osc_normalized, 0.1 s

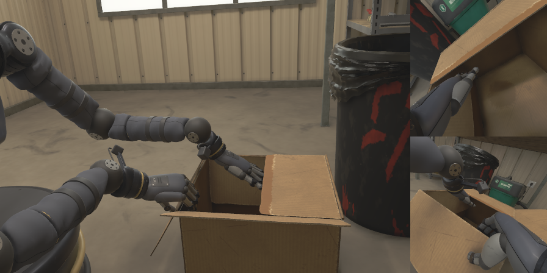R 462 229 245, 18 43 -88, 90 29 33, 33, tips 16 15 124, 21 67 125, 4 60 126, -12 57 122, -28 59 110. L 578 384 189, 0 0 -100, -98 -18 0, 27, tips 56 -104 74, 26 -139 102, 5 -153 102, -17 -145 97, -40 -122 85. Camera 704 -515 700, -22 91 -34, 98 21 -7

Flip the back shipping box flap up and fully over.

[0.000, 0.000, 0.000, 0.000, 0.000, 0.000, 0.66, 0.000, 0.000, 0.000, 0.000, 0.000, 0.000, 0.000, 0.000, 0.000, 0.000, 0.000, 0.000, 0.000, 0.000, 0.000, 0.001, 0.000, 0.005, 0.000, 0.000, 0.000, 0.42, 0.000, 0.000, 0.000, 0.000, 0.000, 0.000, 0.000, 0.000, 0.000, 0.000, 0.000, 0.000, 0.000, 0.000, 0.000]
